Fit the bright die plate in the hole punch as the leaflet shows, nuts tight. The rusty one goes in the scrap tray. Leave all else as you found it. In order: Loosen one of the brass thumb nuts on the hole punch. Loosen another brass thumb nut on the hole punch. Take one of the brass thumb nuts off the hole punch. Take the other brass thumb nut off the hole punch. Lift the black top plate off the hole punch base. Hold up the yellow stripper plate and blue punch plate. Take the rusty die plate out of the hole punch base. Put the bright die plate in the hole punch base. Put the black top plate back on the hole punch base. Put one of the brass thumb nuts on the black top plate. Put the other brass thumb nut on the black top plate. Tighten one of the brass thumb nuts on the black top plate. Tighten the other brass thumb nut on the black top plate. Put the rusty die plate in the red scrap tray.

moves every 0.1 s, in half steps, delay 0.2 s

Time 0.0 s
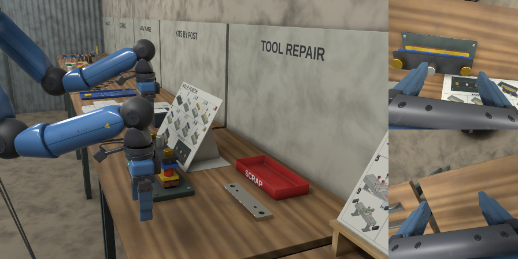C518 R473615451500600500470500595094e396573460 L464592566500600500470500595094e388558567

hold
R500494500 L500494500
R500480500e500482500 L500480500e500482500
R500464500e500464500 L500464500e500464500
R500458500e500456500 L500458500e500458500
R497466500e498460501 L497466500e497462500
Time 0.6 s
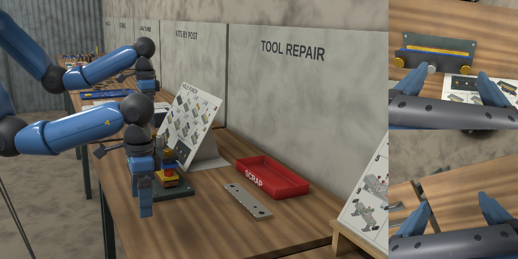C518 R473612451500600500470500595094e396572460 L464588566500600500470500595094e388557567

R500478500e498474501 L500478500e497476500
R500494500 L500494500
hold
hold
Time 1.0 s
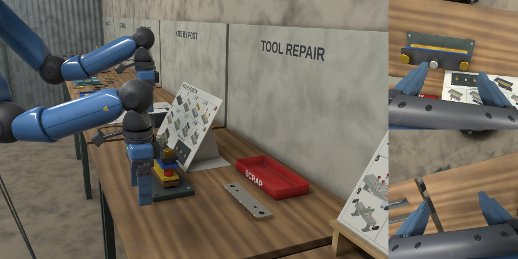C518 R473605451500600500470500595094e396564460 L464582566500600500470500595094e388549567

hold
hold
R486498511500516500460 L489506496502516499460
R469498525500536500460 L477516493502536499460
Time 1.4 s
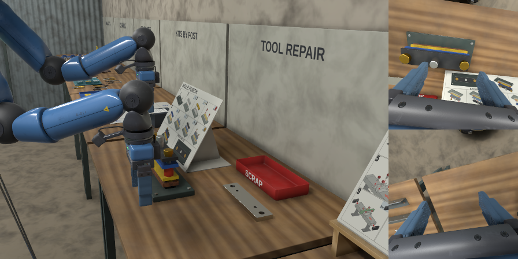C518 R473606451500600500470500595094e396564460 L464582566500600500470500595094e388549567

R447500546500560500460 L457530491502562499460
R430500563500582500500 L441540488502586499500
R420500570500592500500 L433546485503598500469
R419500571500596500472 L432546483501600502500
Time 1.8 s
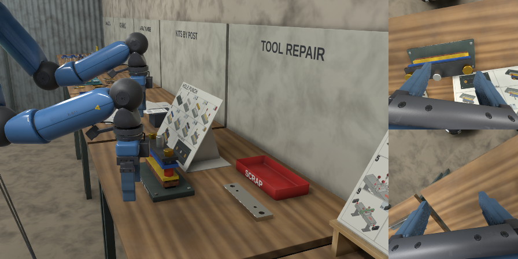C518 R465606458500600500505500600087e389566463 L457587565501600501506499600075e382553566

R421500567501594502500 L435546483501598504500
R424502565503592500500 L438544484501596504500
R428502564503590500500 L441540484500594503500
R429502565501590502500 L441536484498592501500
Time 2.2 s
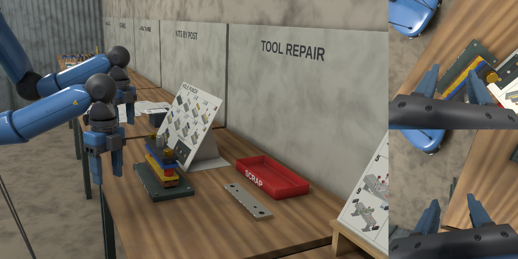C518 R447605474500600499570500572052e373570466 L442597561501600501573499568051e368562565

R428500564500588500500 L441530484498590501500
R428500564500586500500 L442518486498588501500
R430500563503584500500 L442510486500588500500
R433500560503584500500 L442504486500588500500
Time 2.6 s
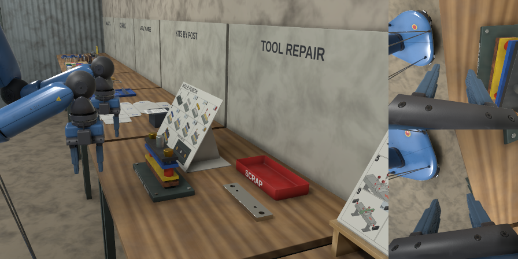C518 R431606488501600499599500512052e360571465 L429605558500600500600500504051e354567565

R434500559501582502500 L442502486500590500500
R445502550501568502500 L438500484500594500500
R459502536501550502500 L435500483500600500500
R478500521501528502500 L435500483500602500500
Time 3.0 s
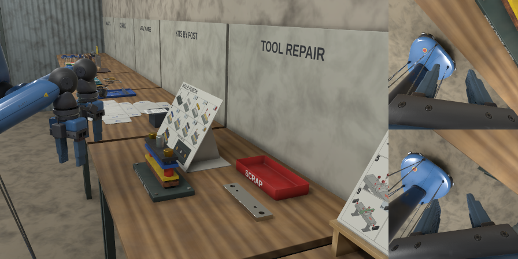C518 R416605501500600499588499452052e353571460 L416606554501600500580500439051e341570566

R492500509 L435500483501600502500
R498500501500502500500 L447500486501580502500
L465500492498554501500
L483500495498528501500
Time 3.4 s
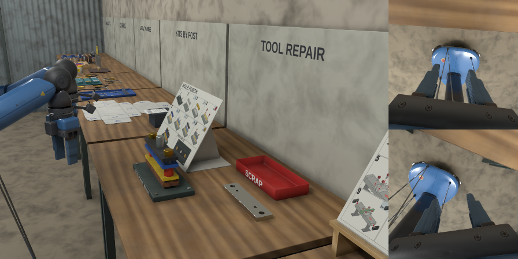C518 R412606505500600500577500437052e352570458 L401606551501600501516500401051e328571568

L496502498500510500500
hold
L500500500
hold
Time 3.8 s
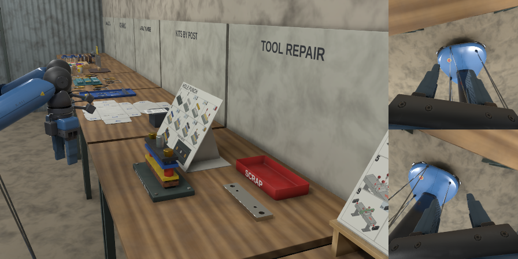C518 R412606505500600500577500437052e352570458 L398606550501600500497500400051e324571569

B502500500
B505500501
R501500502 B510500501
B515500502
B520500502
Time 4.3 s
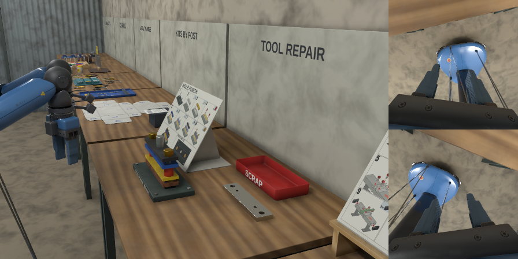C518 R413605505500600500577500437052e353570458 L398606550501600500498500400051e325571569

B524500503
B527499504
B530499504
B533500504
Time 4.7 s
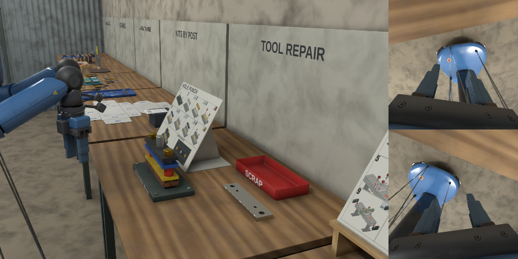C518 R421606508500600500578500437052e361570461 L406606553501600500498500400051e332571572

B536500504
B538500505
B539499505
B540499505
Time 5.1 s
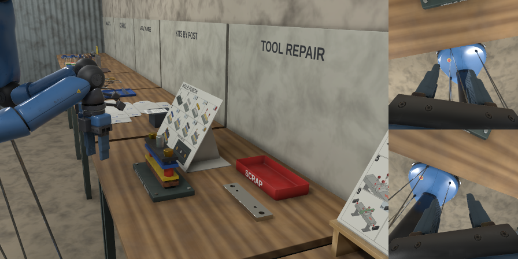C518 R435605513500600500579500438052e376570466 L420606558501600500500500400051e345571576

B541500505
B541500505
B540500505
B539499505
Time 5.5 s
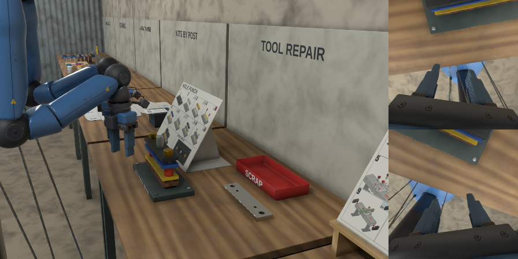C518 R452606521500600500580500439052e394570472 L437606565500600500501500400051e362571581

B537500505
B535500505
B532500504
B529499503
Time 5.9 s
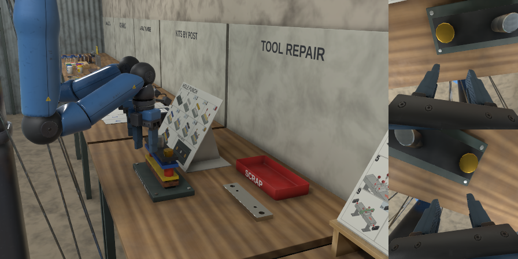C518 R469606528500600500581500441052e411570478 L452606572500600500503500400051e377571587

B525499503
B521500503
B517500502
B512500502
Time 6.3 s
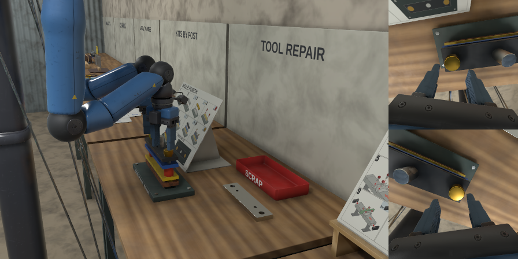C518 R482606533500600499581500442052e424570483 L465606578500600500504500400051e389571592

B508500501
hold
hold
hold
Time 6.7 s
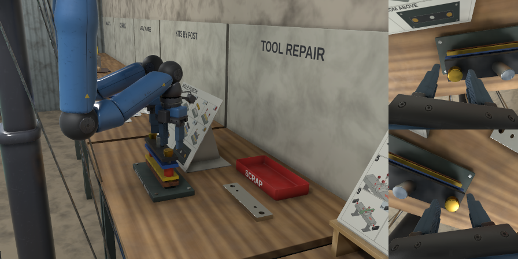C518 R487606536500600500582500442052e430570485 L470606580500600500505500400051e394571594

hold
hold
hold
R496504498 L493510495500502500500
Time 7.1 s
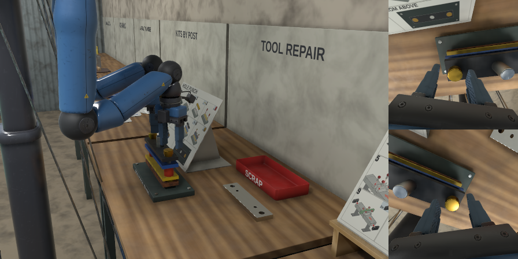C518 R487606536500600500581500442052e430570485 L469606580501600500504500400051e394571594

R489510493 L484522490501504502500
R485520491500498500500 L487528493
R487528493 L495530497500502500500
R493526495 L499520498
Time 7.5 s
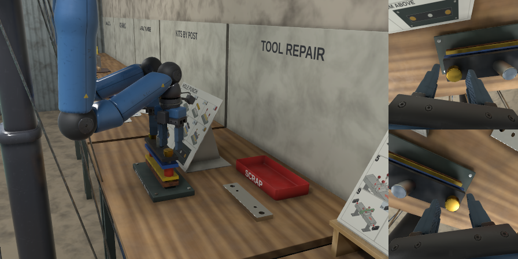C518 R486607535500600500581500442052e429570484 L468608579500600500503500400051e392571594

R499520498
hold
hold
R500500500502500499460 L498500501500500500460
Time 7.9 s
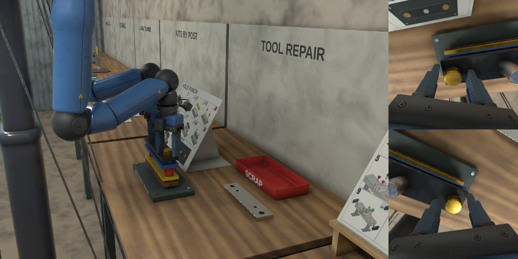C518 R484612534500600499582500443052e426570482 L467612578500600501502501400051e391571595

R500500500502500499460 L498500501500500500460
R500500500500500500460 L500500500500500500460
R500500500 L500500500500500500460
R500500500500500500460 L501500502500500500469
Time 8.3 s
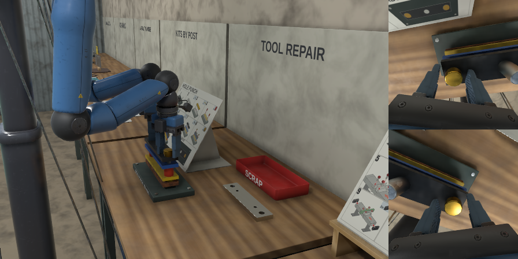C518 R484613534500600500582500443052e426570481 L467612579500600500502500400043e391571595

R500500500500500500468
R500500500500492500500 L501498502500492500500
R500500500500454500500 L501498502500452500500
R500500500500412500500 L501498502500410500500
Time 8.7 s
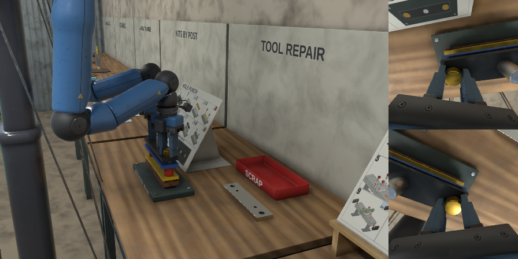C518 R484613534500600500582500443030e426570481 L467612578500600500502500400030e391571594

R500498500500394500500 L501498502500392500500
R500498500500390500500 L500498500500390500500
R500498500500390500500 L500498500500390500500
R500498500500390500500 L500498500500390500500
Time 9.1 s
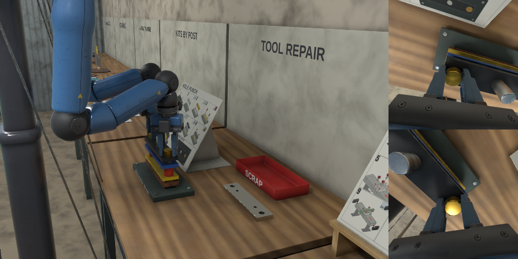C518 R484613534500600500600500494030e426570481 L467612578500600500554500416030e391571594

R501498502500390500500 L502498499500392500500
R501498502500392500500 L502498499500392500500
R501498502500392500500 L503498500500392500500
R501498502500392500500 L503498500500392500500
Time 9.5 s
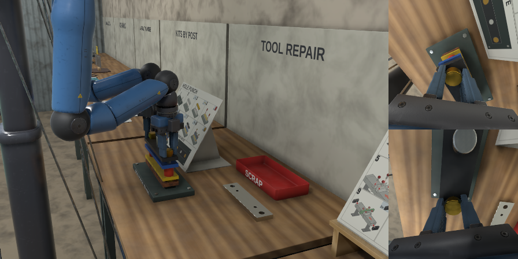C518 R484612534500600500571500570030e426569481 L467612579500600500599500484030e391571595

R501498502500392500500 L503496500500392500500
R501498502500390500500 L503496500500390500500
R501498502500390500500 L503496500500390500500
R501496502500392500500 L503496500500392500500
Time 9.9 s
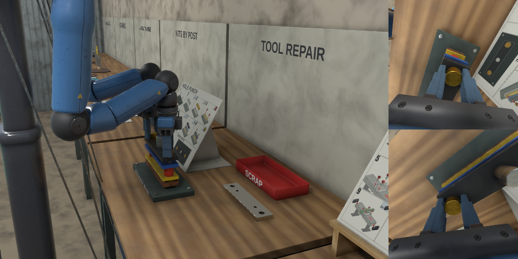C518 R484612534500600500496500600030e426570481 L467612579500600500579500562030e391571595

R501496502500392500500 L503496500500392500500
R501496502500392500500 L504496502500392500500
R501496502500392500500 L504496502502392499500
R501496502500392500500 L504496502502390499500
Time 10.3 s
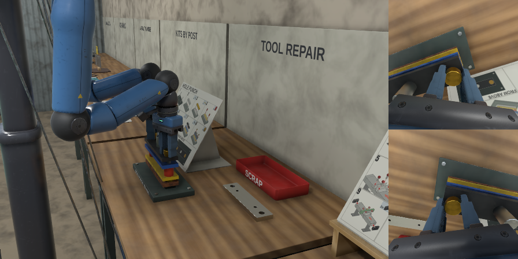C518 R484612534500600500423500564030e426570481 L467612578499600500507500600030e391571595

R501496502500392500500 L504496502502392499500
R501496502500392500500 L504496502502392499500
R501496502500392500500 L504496502502392499500
R501496502500390500500 L503496503502390499500
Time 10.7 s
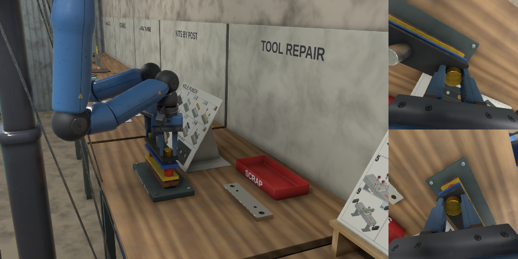C518 R484612534500600500401500487030e426570482 L467612578499600500431500572030e391571595

R500496503500392500500 L503494503500392500500
R500496503500392500500 L503494503501392502500
R501496502500390500500 L503494503501390502500
R501494502500392500500 L503494503500392500500
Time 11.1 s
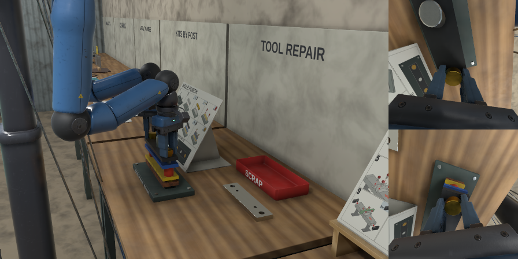C518 R484612534500600500443500418030e426570482 L467612578500600499400500498030e391571595

R501494502500392500500 L503494503500392500500
R500494500500400500500 L503494503501398502500
R500494500500438500500 L501494502501438502500
R500494500500478500500 L501494502500478500500
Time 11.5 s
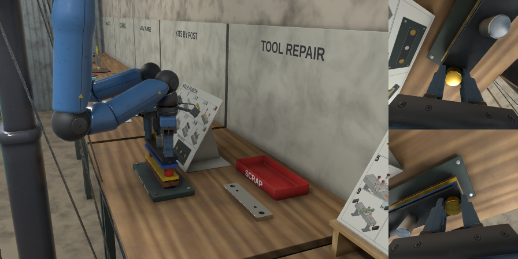C518 R484612534500600500523500403030e426570482 L467612578500600500435500424030e391571595

hold
hold
R500494500500500500510 L501494502500502500510
hold
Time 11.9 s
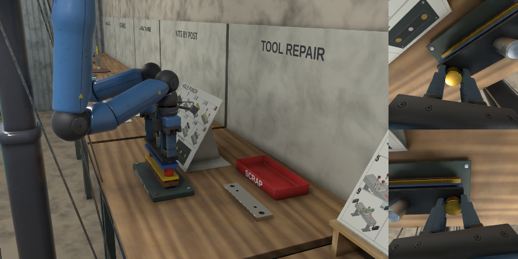C518 R484612534500600500549500413030e426570481 L467612578499600500459500409030e391571594

hold
hold
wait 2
R500502500500508500500 L500500500500508500500
R500502500500546500500 L500500500500546500500
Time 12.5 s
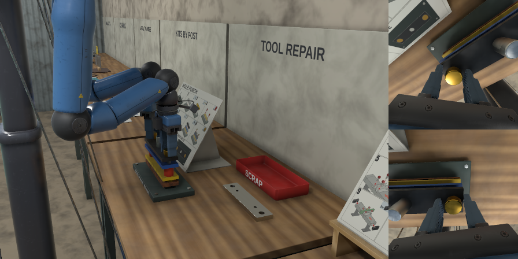C518 R484611534500600500549500413040e426569482 L467611578499600500458500409040e392571594

R500500500500588500500 L500500500500588500500
R498500501500606500500 L498500501500606500500
R498500501500608500500 L498500501500608500500
R499500498500608500500 L500500500500608500500
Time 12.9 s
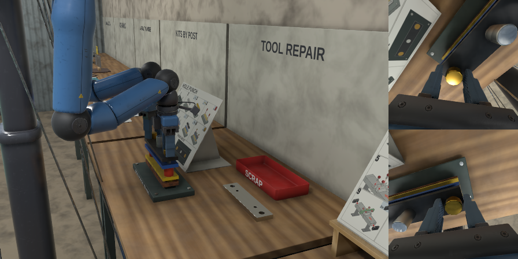C518 R484612534500600500516500401040e426570482 L467611578499600500430500429040e392571594

R499500498500608500500 L500500500500608500500
R500500500500608500500 L500500500500608500500
R500500500500608500500 L500500500500608500500
R500500500500608500500 L500500500498608501500
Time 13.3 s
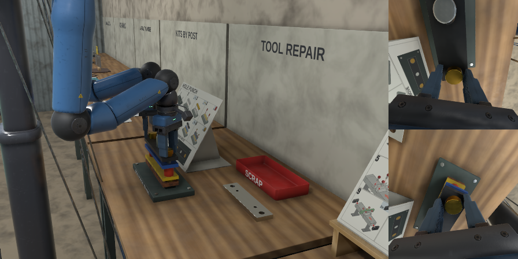C518 R484612534500600500438500422040e426570481 L467612579500600500400500504040e391571594

R500500500500608500500 L500500500498608501500
R500500500500610500500 L500500500500610500500
R500500500500610500500 L500500500500610500500
R500500500500608500500 L500500500500608500500
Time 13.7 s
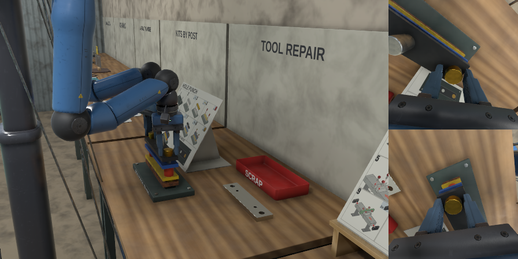C518 R484612534500600500400500493040e426570481 L467612579500600500436500577040e391571594

R500500500500608500500 L500500500500608500500
R500500500500608500500 L500500500500608500500
R500500500500608500500 L500500500500608500500
R500500500500608500500 L500500500500608500500
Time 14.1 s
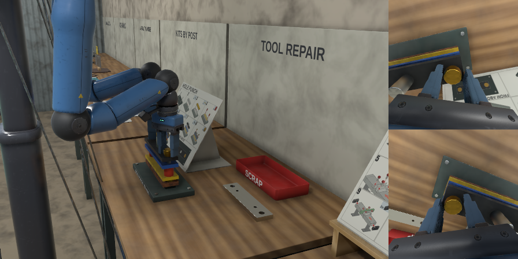C518 R484612534500600500428500570040e426570482 L467612579500600500514500599040e391571594

R500500500500608500500 L500500500500608500500
R500500500500608500500 L499500498500608500500
R500500500500608500500 L499500498500608500500
R500500500502608499500 L500500500500608500500
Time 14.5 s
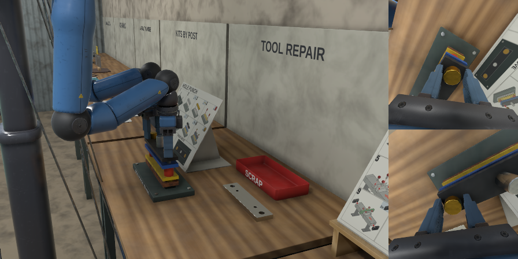C518 R484612534500600500503500600040e426570482 L467612579500600500583500556040e391571594

R500500500502608499500 L500500500500608500500
R500500500500608500500 L500500500500608500500
R500500500500602500500 L500500500500602500500
R500500500500564500500 L500500500500564500500
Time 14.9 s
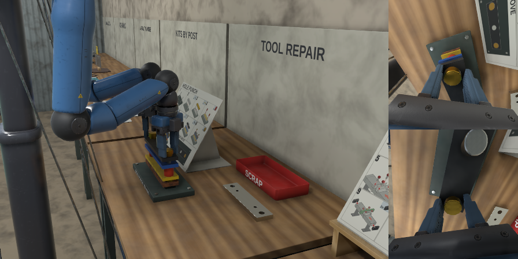C518 R484612534500600500576500565040e426570481 L467612578500600500597500477040e391571594

hold
hold
R500500500500500500460 L500500500500500500460
hold
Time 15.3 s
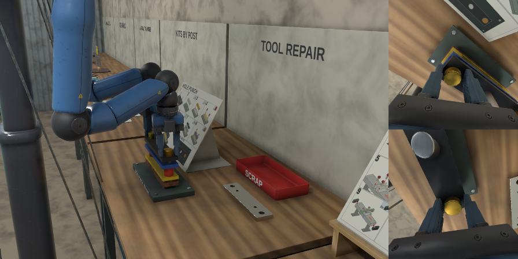C518 R484612534500600500598500521040e426570482 L467612578500600500575500434040e391571594

hold
hold
hold
hold
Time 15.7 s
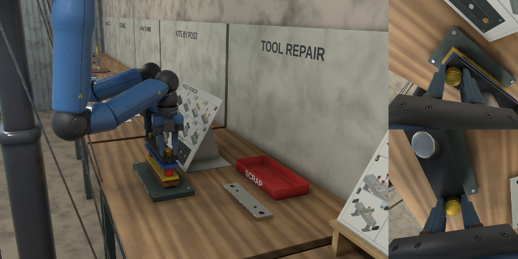C518 R484612534500600500598500521030e426570481 L467612579500600500575500434030e391571594

R501500502500492500500 L500500500500492500500
R501498502500454500500 L500500500500454500500
R501498502500412500500 L500498500500412500500
R501498502500394500500 L502498499500394500500
R501498502500390500500 L502498499500392500500
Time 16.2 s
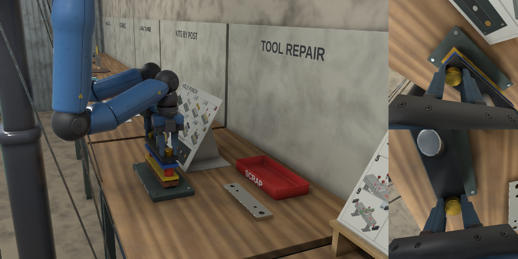C518 R484612534500600500594500535030e426570482 L467612579500600500584501446030e391571594

R501498502500390500500 L502498499500392500500
R501498502500390500500 L502498499500392500500
R501498502500390500500 L503498500500392500500
R501498502500390500500 L503498500500390500500
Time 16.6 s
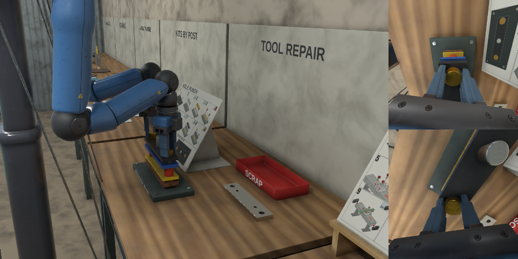C518 R484612534500600500538500593030e426570481 L467612579499600500597501524030e391571594

R501498502500392500500 L504498499502390499500
R501496502500392500500 L504498499502392499500
R501496502500392500500 L504498499502392499500
R501496502500392500500 L504496502502392499500
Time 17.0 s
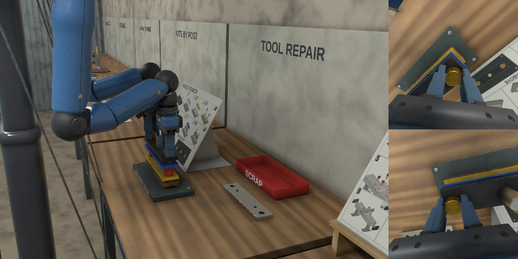C518 R484612534500600500457500590030e426570481 L467612578499600500547500588030e391571594

R501496502500390500500 L504496502502392499500
R501496502500390500500 L504496502502390499500
R501496502500392500500 L504496502502390499500
R501496502500392500500 L504496502502392499500
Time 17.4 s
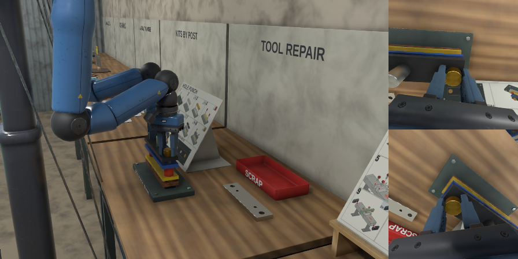C518 R484612534500600500404500528030e426570481 L467612578499600499466500594030e391571594

R501496502500392500500 L504496502503392500500
R501496502500392500500 L503496503503390500500
R501496502500392500500 L503496503503390500500
R501496502500392500500 L503496503501392502500
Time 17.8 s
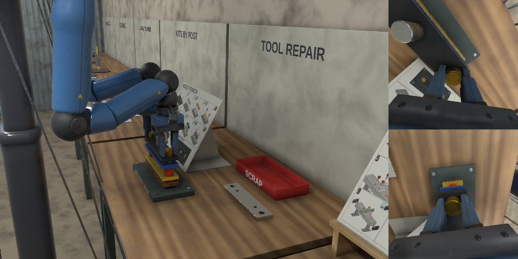C518 R484612534500600500415500448030e426570481 L467612578500600499408500538030e391571594

R501494502500390500500 L503496503500392500500
R501494502500390500500 L503496503500392500500
R501494502500392500500 L503494503501392502500
R501494502500400500500 L503494503501398502500
